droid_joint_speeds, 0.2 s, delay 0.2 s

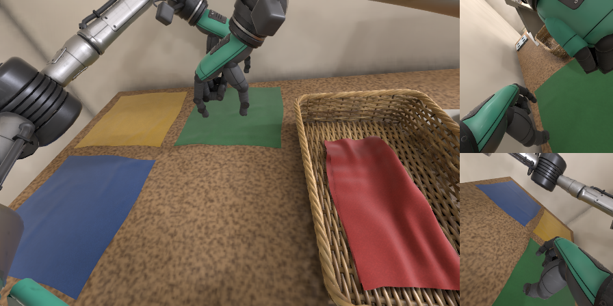R joints 122 0 -87 64 122 -69 -42, 524 187 878, 0 0 -100, -24 97 0, 43, tips 15 7 124, 15 86 126, 6 43 74, -10 40 66, -22 40 59. L joints 113 43 -74 61 110 -80 -59, 696 233 882, 14 4 -99, -25 97 0, 43, tips 15 -7 124, 15 -86 125, 6 -43 74, -10 -40 66, -21 -39 59. Torso joints 83. Base. Head 22 28. Camera 242 34 1097, 59 33 -74, 35 -93 -14

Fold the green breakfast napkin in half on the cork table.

[-0.06, 0.01, -0.04, 0.05, -0.07, 0.10, 0.07, 0.53, 0.000, 0.000, 0.000, 0.000, 0.000, 0.000, 0.000, 0.000, 0.000, 0.000, 0.000, 0.000, 0.000, 0.000, 0.000, -0.08, -0.05, 0.01, -0.06, 0.00, 0.03, -0.12, 0.52, 0.000, 0.000, 0.000, 0.000, 0.000, 0.000, 0.000, 0.000, 0.000, 0.000, 0.000, 0.000, 0.000, 0.000, 0.000, 0.000, 0.000, 0.000, 0.00, 0.00, 0.00]
